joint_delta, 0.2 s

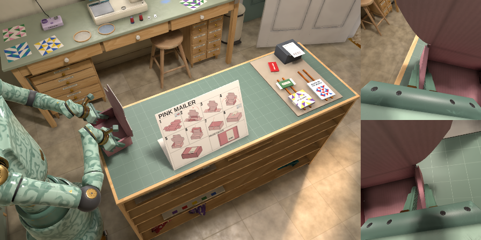R joints 60 26 -81 107 56 -99 105, 490 -62 52, 52 6 -85, 9 -100 -2, 18. L joints 24 26 -48 117 28 -102 90, 475 144 41, 67 5 -74, 9 -100 1, 9. Torso joints 347. Base. Camera 466 -852 1220, 24 54 -81, 89 -45 -4

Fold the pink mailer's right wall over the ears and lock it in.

R501494498494503482507491 L500501500501502497498491 B500500500
